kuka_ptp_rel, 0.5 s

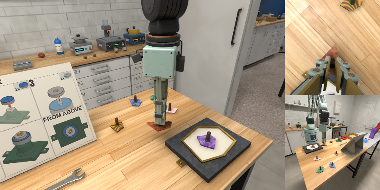R joints 6 36 111 0 33 -46, 741 -80 109, 1 0 -100, 64 -77 1, 11. Torso joints 144. Camera 390 223 446, 73 -49 -48, -57 -82 -3

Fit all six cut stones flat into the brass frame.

PTP_REL {A1 4.76, A2 -3.12, A3 6.08, A4 0.24, A5 -3.10, A6 43.64}
GRIP(0.3)
